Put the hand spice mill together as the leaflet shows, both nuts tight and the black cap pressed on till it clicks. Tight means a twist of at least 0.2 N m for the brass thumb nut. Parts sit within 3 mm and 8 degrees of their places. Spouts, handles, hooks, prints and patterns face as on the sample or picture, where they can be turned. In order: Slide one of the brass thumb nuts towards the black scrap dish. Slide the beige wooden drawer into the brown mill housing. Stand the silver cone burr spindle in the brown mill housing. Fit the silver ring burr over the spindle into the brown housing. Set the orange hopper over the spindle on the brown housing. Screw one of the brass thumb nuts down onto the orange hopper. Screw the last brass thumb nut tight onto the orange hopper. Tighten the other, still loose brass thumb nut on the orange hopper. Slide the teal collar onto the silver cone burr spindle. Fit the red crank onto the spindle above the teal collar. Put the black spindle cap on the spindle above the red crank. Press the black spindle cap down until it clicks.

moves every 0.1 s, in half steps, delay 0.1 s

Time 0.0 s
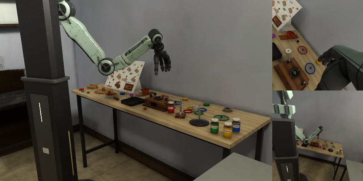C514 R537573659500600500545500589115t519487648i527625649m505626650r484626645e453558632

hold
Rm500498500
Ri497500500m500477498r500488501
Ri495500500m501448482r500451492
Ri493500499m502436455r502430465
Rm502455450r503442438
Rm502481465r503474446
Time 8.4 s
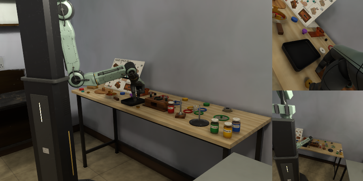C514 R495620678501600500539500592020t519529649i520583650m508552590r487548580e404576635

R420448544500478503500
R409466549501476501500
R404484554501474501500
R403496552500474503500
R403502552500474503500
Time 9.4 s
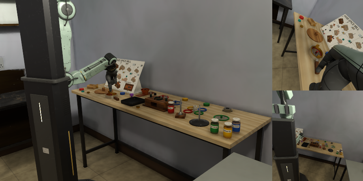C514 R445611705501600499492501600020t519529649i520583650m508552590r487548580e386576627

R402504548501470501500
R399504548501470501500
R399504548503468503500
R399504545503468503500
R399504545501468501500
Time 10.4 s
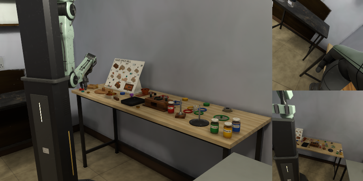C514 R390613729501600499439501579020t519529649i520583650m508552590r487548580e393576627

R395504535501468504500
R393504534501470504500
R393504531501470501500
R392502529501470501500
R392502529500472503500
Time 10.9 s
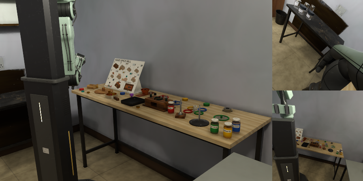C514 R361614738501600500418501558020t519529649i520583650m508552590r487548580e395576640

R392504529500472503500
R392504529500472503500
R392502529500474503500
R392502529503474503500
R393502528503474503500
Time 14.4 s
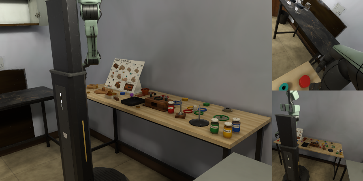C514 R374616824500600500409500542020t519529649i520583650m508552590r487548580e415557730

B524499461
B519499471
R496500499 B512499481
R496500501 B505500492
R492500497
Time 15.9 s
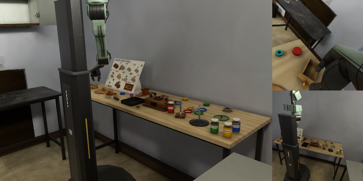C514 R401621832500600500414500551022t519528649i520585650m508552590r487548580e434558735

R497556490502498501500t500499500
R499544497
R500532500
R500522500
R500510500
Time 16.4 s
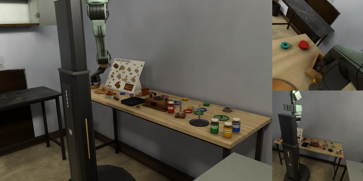C514 R400634830500600500414500550023t520527649i520585650m508552590r487548580e434558735

hold
hold
Rt500503500i500497500
Rt500506500i500494500
hold
Rt500505500i501494500
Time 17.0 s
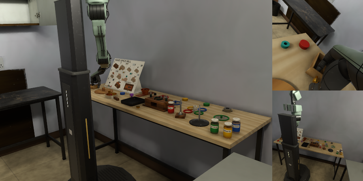C514 R400635830500600500414500550019t520529649i520583650m508552590r487548580e434558736

Rt500505500i501494500
Rt500505500i501494500
Rt500502499i500496499
Rt500507497i501491497m500500497r500500498
Rt501513496i502487496m500499496r500500496
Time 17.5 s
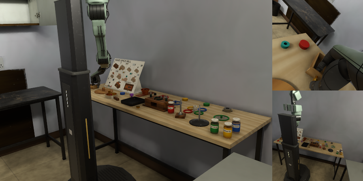C514 R400635830500600500414500550012t520533649i521577651m508552590r487548580e434558736

Rt501515496i502487496
Rm500500496r500500496
Ri502487496m500500496r500500497
Rm500500496r500500497
Rm500500496r500501497
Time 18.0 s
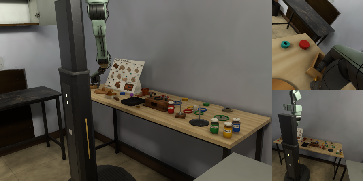C514 R400635830500600500414500550011t519534648i521576650m508552583r487548574e434558736

hold
R500496500m500500496r500501497
R500480500
R503458499m500501497r500501497
R506434494
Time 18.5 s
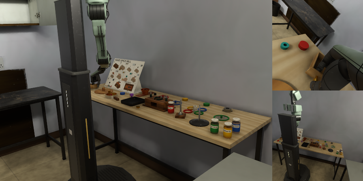C514 R400632830500600500414500550011t519534648i521576650m508552578r486550570e434558735

R513416486
R526412473m500501499r500502499
R541416461498498499500
R555434445
R565452433
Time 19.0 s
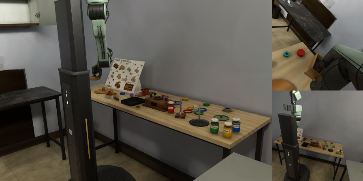C514 R407609823500600501413500550012t519534648i521576650m508554576r486552567e437563728

R573472428
R576488425
R577500423
R576504425t503514496
R575506422
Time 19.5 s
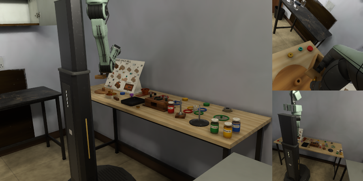C514 R427604803500600501413500550012t519534648i521576650m508554576r486552567e443570712

R575506422
R575504422
R575502422
R574502420
R574500420498502499500
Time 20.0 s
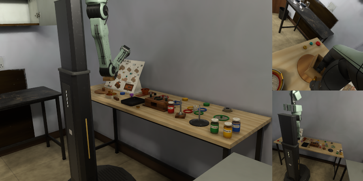C514 R448605781500600501413499550012t521534648i521576650m508554576r486552567e445574696

R574500420498510499500
R571498421498520499500
R572498419496528499500
R572498419496532499500
R572498419498534499500
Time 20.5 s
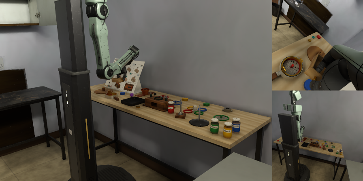C514 R468604759500600501423499564012t521534648i521576650m508554576r486552567e443576683

R570498420498536499500
R567498421498536499500
R561498419496536499500
R555500419496536499500
R551504420498538499500
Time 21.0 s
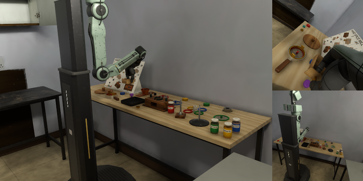C514 R486603737499600501449499586012t521534648i521576650m508554576r486552567e436576676

R547506419498538499500
R543506417496536499500t501514497
R537508416496536499500
R534508414499538497500
R527510414498538499500
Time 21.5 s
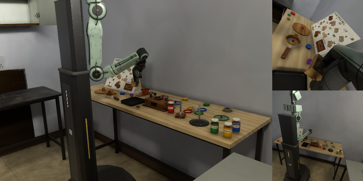C514 R498605714500600501482499598012t520534648i521576650m508554576r486552567e429576675

R522512412498536499500
R520514410496536499500
R516516408496538499500
R510518408498538499500
R506520407497536501500
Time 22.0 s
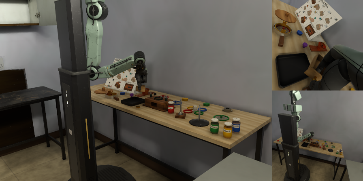C514 R503608690500600501518499598012t520534648i521576650m508554576r486552567e424575680

R505522405497534501500
R506526403497534501500
R506536403496536501500
R507544405496534501500
R504552419498530499500
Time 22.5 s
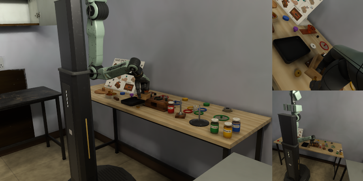C514 R504616664500600501549499587012t520534648i521576650m508554576r486552567e426576684

R503560436498526499500
R501558460497518501500
R502546482497512501500
R503528492496508499500
hold
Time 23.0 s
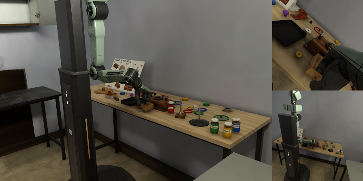C514 R505629651499600501564500577012t520534649i521576650m508554576r486552567e430576685

hold
hold
R501502503504500493500
R505506504506500487500
R507508504505500491500
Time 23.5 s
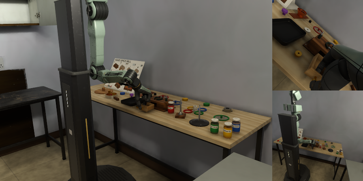C514 R506630652503600502565496576012t520534649i521576650m508554576r486552567e429576686

R508508507
R505506504
R502502501
hold
hold
R505502504499498497500
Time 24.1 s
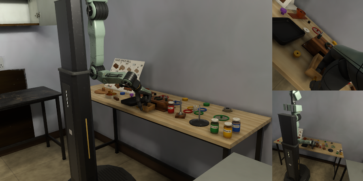C514 R507632653506600504565493576012t520534649i521576650m508554576r486552567e429576686

R509504510
R511504510499500497500
R513504511t499516496i501491497
R515502511
R518502510i501495499
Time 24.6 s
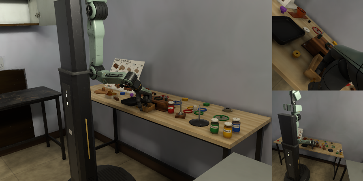C514 R508633654507600502564494576015t522527650i522569648m508554576r486552567e428576686

R519502506t498522495
R520502503i501495499
R518502504501502498500
R514502509503504499500
R511502517503506499500
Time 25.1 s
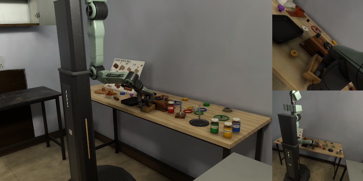C514 R510632653507600502565494575018t522522650i523565647m508554576r486552567e429576685

R511502523501508496500
R514502526501510496500
R518502529501512498500
R524502534501510498500
R530502531501506496500
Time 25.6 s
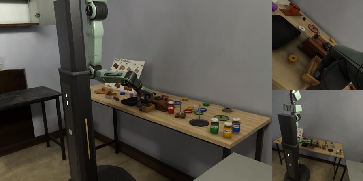C514 R510632658506600501572495569026t524513650i523563647m508554576r486552567e424575688

hold
R521502512t497542495
hold
R506502502500500500500
hold
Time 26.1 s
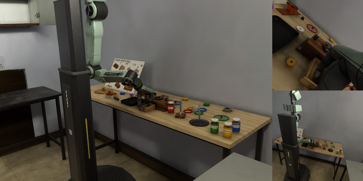C514 R511632660506600500574496567033t524506650i523563647m508554576r486552567e422575689

hold
Rt498538494
hold
hold
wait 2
R504502499
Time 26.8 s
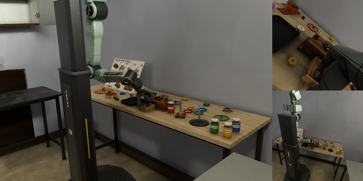C514 R510632659505600499574497567028t523511650i523563647m508554576r486552567e422574689

R494502492t497533496i499505501m500500502r500499502
R491504489t497520497i498514502m500500505r500499506
R490504486t497508498i497521503m500497510r500496509
R490502486t497504498i497517502m499499507r500498507
R491500489r500499506
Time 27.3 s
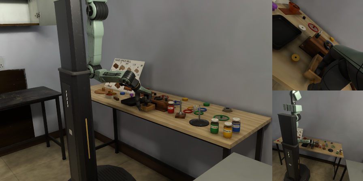C514 R507633656506600500574496567019t521527649i521576649m509553581r487550573e423574691

R494500494t499499500m500500503r500500504
Rm500499504
Rm500500503
Rm500501502
R500496500m500501502
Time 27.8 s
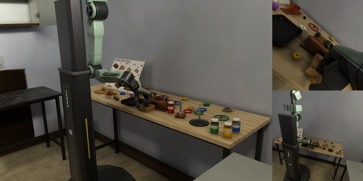C514 R506633655506600500574495567023t519527648i520586650m508551588r487549580e423574691

R500484500
R501470498499500502500
R501460498501500504500
R503454497501500504500
R506460496501500504500
